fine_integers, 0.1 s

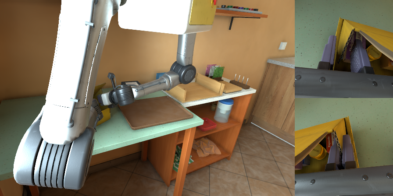R 355 -60 105, 91 -11 -39, -15 -99 -6, 2. L 368 138 108, 92 -5 -39, -3 -100 6, 28. Base. Camera -209 522 485, 42 -80 -42, -87 -49 6
35480,-5961,10508,25807,-2415,17189,204,36802,13778,10760,25608,101,16962,2804,0,0,0

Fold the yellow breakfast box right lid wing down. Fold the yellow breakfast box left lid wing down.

35464,-5962,10449,25856,-2435,17156,0,34372,14800,12102,25859,-764,16421,6804,6,-2,0
